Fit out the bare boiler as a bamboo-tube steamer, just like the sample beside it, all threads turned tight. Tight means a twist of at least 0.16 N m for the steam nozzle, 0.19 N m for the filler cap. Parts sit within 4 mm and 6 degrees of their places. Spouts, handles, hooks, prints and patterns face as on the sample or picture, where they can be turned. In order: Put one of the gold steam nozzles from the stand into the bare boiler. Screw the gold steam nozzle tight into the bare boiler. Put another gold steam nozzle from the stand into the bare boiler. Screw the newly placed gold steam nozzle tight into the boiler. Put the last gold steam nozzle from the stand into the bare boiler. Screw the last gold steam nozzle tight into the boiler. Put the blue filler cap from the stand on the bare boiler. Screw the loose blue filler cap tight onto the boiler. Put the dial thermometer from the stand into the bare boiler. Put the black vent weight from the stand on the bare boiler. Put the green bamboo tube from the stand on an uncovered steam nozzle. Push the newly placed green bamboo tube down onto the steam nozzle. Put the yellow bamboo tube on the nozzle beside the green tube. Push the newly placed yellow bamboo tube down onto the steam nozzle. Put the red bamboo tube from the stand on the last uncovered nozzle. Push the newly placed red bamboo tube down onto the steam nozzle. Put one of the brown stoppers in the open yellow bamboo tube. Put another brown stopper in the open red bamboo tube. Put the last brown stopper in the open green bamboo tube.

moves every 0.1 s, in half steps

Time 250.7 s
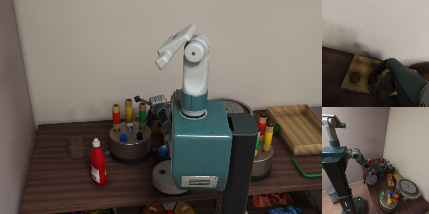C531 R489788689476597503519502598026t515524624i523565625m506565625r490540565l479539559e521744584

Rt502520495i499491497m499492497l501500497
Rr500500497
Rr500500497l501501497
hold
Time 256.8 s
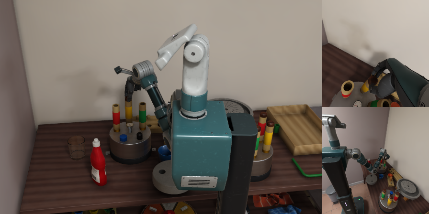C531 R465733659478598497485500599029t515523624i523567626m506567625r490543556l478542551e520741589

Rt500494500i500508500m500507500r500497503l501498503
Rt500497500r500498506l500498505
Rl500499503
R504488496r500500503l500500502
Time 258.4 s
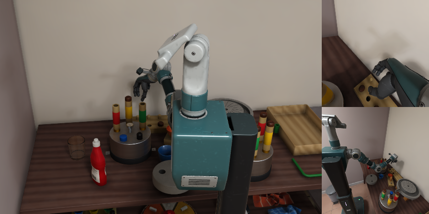C531 R477752690480597486447501585040t515519624i523575626m506574625r490540566l479539559e524729602

R498612500500486500500
R496606496502488500500
R496600494502488500500
R496582494500490500500
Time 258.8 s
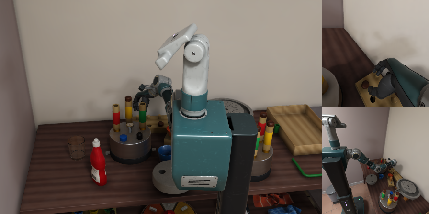C531 R476773690481597484439501579040t515519624i523575626m506574625r490540566l479539559e523731601

R496560494500494500500
R496534494
R500514494502498500500
hold
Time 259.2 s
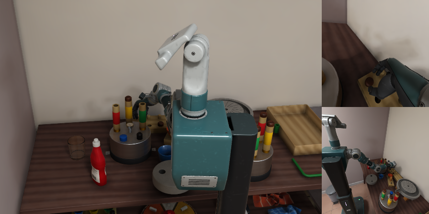C531 R475782689481597483436501577040t515519624i523575626m506574625r490540566l479539559e522731601

R502498498500500500500
hold
hold
hold
hold
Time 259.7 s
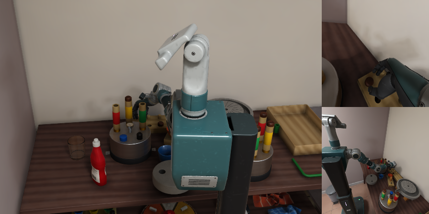C531 R475782689481597483436501577040t515519624i523575626m506574625r490540566l479539559e522731601

R502496496
hold
hold
R500498496
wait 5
R498512494
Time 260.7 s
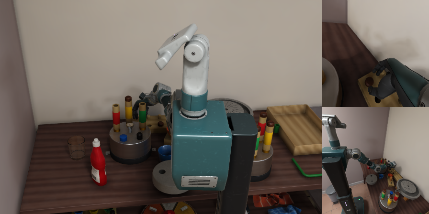C531 R475782689481597483436501577040t515519624i523575626m506574625r490540566l479539559e522731601

R496528490
R494534490
R496524492t500503500i500496500m501497500
R498510496t500505500i500494500m501495500
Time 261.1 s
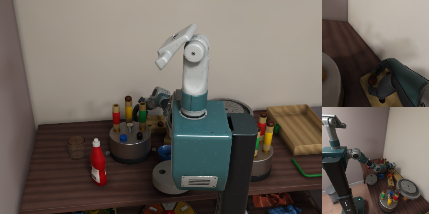C531 R474788688481597483436502577039t515520624i523574626m506573625r490540566l479539559e521731600

Ri500494500m500495500
Rt500504500i500494500m500495500
Rt500504500i500494500m500495500
Rt500504500i500494500m500495500
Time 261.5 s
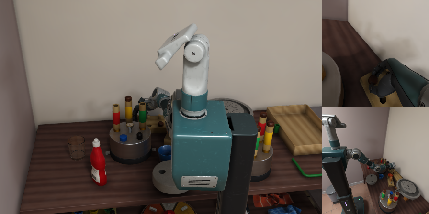C531 R474788688481597483436501577028t515524624i523566626m507567625r490540566l479539559e521731600

Rt500499500i500499499m500495500
R502500496500502500500t501504499i500497499m500499499
Rt501512497i499494498m500497498r500500498l500500498
Rt502520495i499491498m499494497r500500497l501500497
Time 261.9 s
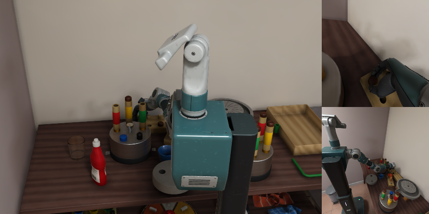C531 R474788688481597483437501578026t515525624i524565625m507565625r490540566l478539559e521732600

Rt502520494i499490497m499493497
Rt502519495m499492497r500500497l501501497
Rt502518495i498489497r500500497
Rl500500498
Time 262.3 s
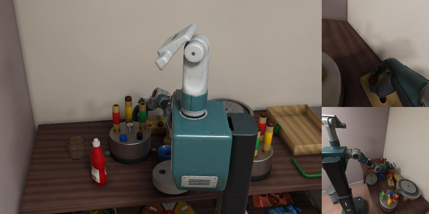C531 R474788688481597483437501578024t515526624i524565625m506565624r490540562l479540555e521732600

Rm500493498r500500497l500500498
R500498496
R500486496r500501497l500501498
R500468496
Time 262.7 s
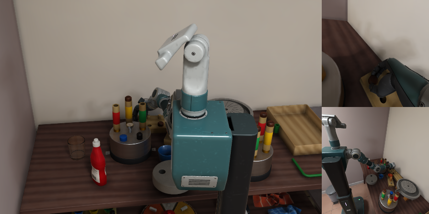C531 R474788688481597483437502578024t515526624i524565626m506565625r490540559l479540553e521732600

R500440496
R502416496500504500500r499501498l500501498
R502396496500508500500
R500386496500510500500
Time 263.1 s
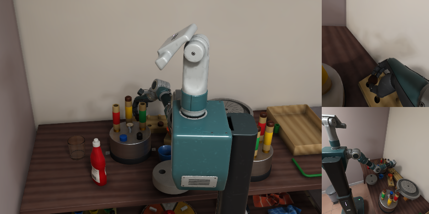C531 R474773688481597484439502579024t515526624i524565626m506565625r490541556l478542551e523732599

R500380496500510500500r500502499
R500378496500510502500
R500378496500508502500
R500380496500508500500
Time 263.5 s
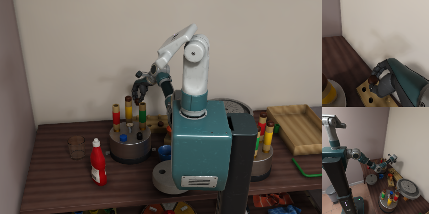C531 R474749688480597485445501583024t515526624i524565626m506565625r490543556l478542551e524729602

R496380490500510500500
R491384476500512500500
R480396455500512500500
R467412432500512500500
